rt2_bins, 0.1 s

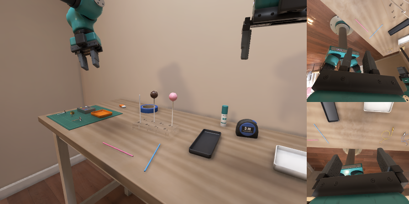R 616 -269 298, 0 0 -100, 0 -100 0, 94. L 659 261 281, -23 -35 -91, 46 -86 22, 30. Camera 250 -199 280, 87 44 -24, 45 -89 -1

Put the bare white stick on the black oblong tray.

0 128 128 128 128 128 128 0 134 125 124 120 137 140 172
